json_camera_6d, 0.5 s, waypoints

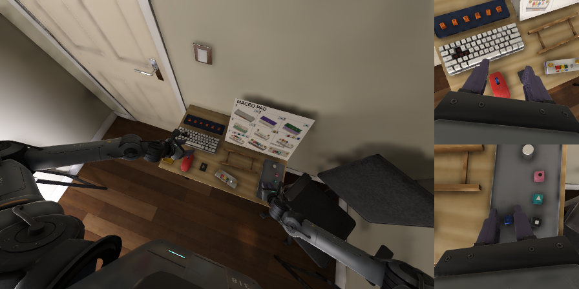R 287 235 842, 6 -27 96, 100 9 -4, 28. L -152 13 748, 45 -6 89, 65 71 -28, 60. Base. Camera 902, 0 -36 -93
{"right": {"position": [0.287, 0.235, 0.842], "rotation": [0.075, -0.959, -0.274, 0.995, 0.089, -0.039], "gripper": 0.028}, "left": {"position": [-0.152, 0.013, 0.748], "rotation": [0.617, -0.701, -0.358, 0.647, 0.711, -0.276], "gripper": 0.060}, "base": [0.000, 0.000, 0.000]}

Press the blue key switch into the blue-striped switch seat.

{"right": {"position": [0.287, 0.236, 0.845], "rotation": [0.075, -0.959, -0.275, 0.995, 0.089, -0.039], "gripper": 0.000}, "left": {"position": [-0.152, 0.013, 0.748], "rotation": [0.617, -0.701, -0.359, 0.647, 0.711, -0.276], "gripper": 0.060}, "base": [0.000, 0.000, 0.000]}
